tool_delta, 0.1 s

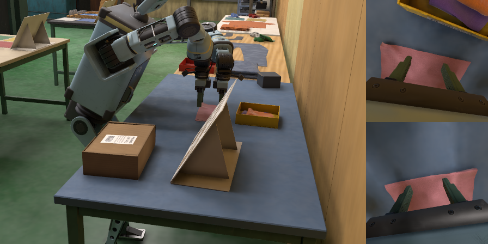R 104 609 1963, 0 100 -1, 15 1 99, 68. L 205 610 1950, 0 100 1, -14 1 -99, 68. Base. Camera 662, 1 34 94, 100 -3 0

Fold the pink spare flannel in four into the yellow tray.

R500502519500500500500 L500499519500500501500
